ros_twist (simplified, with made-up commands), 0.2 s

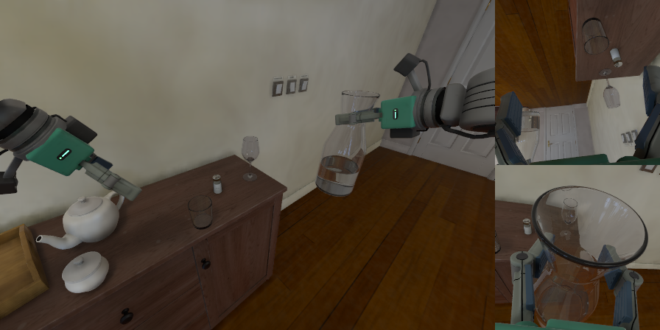R 576 -231 281, 81 47 -35, 50 -87 0, 54. L 439 252 195, 41 -34 -85, 64 77 0, 116. Base. Head 0 30. Camera 142 9 407, 86 0 -51, 0 -100 1

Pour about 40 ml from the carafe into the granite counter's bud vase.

right_twist: {linear: {x: -0.001, y: 0.002, z: 0.001}, angular: {x: 0.00, y: 0.00, z: 0.00}}
right_gripper: {position: 0.044}
left_twist: {linear: {x: -0.001, y: 0.003, z: 0.000}, angular: {x: 0.00, y: 0.00, z: 0.00}}
left_gripper: {position: 0.116}
cmd_vel: {linear: {x: 0.013, y: -0.042}, angular: {z: -0.41}}
head: {pan: 0.00, tilt: 0.00}
